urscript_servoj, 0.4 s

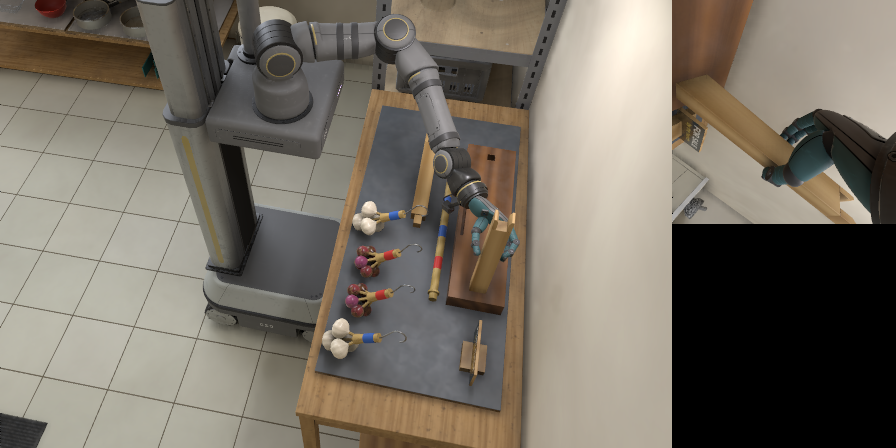R joints -24 85 -68 87 -122 17 118, 588 -344 185, -1 -99 -13, 100 -1 1, 39, tips 12 13 104, 17 64 105, 3 65 105. Torso joints 578. Base. Camera 433 -1045 1219, -13 56 -82, 98 22 0
servoj([-0.4196, 1.4774, -1.1887, 1.5172, -2.1359, 0.3018, 2.0665])
rq_move(132)
set_thumb([0.012, 0.013, 0.104])
set_index([0.017, 0.064, 0.105])
set_middle([0.003, 0.065, 0.105])
set_torso([0.578])
set_base([0.000, 0.000, 0.0000])

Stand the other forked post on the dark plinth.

rq_move(101)
set_thumb([0.012, 0.008, 0.104])
set_index([0.017, 0.069, 0.105])
set_middle([0.003, 0.070, 0.105])
set_base([0.000, 0.000, 0.0003])
